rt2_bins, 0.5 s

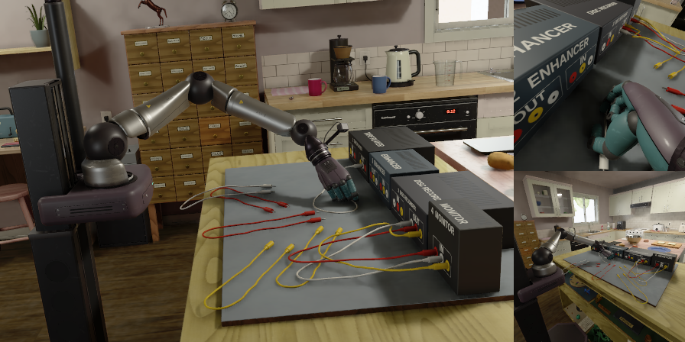R 721 -18 8, 42 6 -90, 14 -99 0, 11, tips 18 29 106, 18 65 107, 6 43 74, -10 40 66, -22 39 60. Base. Camera 419 -1499 547, 3 96 -28, 100 -5 -8

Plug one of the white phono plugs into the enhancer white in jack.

0 108 124 161 128 128 128 226 128 128 128 128 128 128 128 128 128 128 128 128 128 128 128 128 128 128
